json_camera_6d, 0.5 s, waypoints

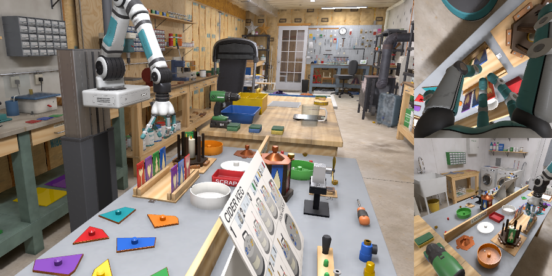R -189 -15 1475, -1 96 26, 94 10 -33, 17, tips 0 -17 146, 112 -36 129, 10 13 147, -10 13 147, -113 -36 130. Base. Camera 554, 1 -97 -26
{"arm": {"position": [-0.189, -0.015, 1.475], "rotation": [0.346, -0.246, 0.906, 0.938, 0.097, -0.332], "gripper": 0.017, "thumb": [0.000, -0.017, 0.146], "index": [0.112, -0.036, 0.129], "middle": [0.010, 0.013, 0.147], "ring": [-0.010, 0.013, 0.147], "little": [-0.113, -0.036, 0.130]}, "base": [0.000, 0.000, 0.000]}

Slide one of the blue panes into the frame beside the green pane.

{"arm": {"position": [-0.193, -0.012, 1.466], "rotation": [0.305, -0.250, 0.919, 0.952, 0.087, -0.292], "gripper": 0.018, "thumb": [0.000, -0.017, 0.146], "index": [0.112, -0.036, 0.130], "middle": [0.010, 0.014, 0.147], "ring": [-0.009, 0.013, 0.147], "little": [-0.112, -0.037, 0.130]}, "base": [0.000, 0.000, 0.000]}
